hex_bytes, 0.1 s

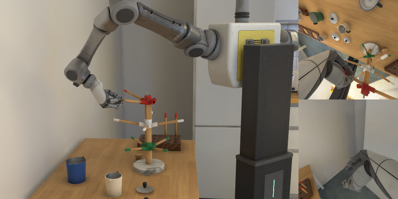R 570 158 2137, -59 77 -26, -41 0 91, 30, tips 15 28 134, 25 73 136, 7 74 135, -11 43 72. L -133 291 1463, 78 23 58, -22 -77 60, 1, tips 17 -40 133, 25 -55 135, 6 -58 134, -11 -43 62. Base. Camera 647, 0 19 98, 100 2 0

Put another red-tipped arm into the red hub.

800800800800800800B62800800800800800800800800800800800800800800800800800800FFF7F383380D80D7DA8008007E780D8008007F3800800800
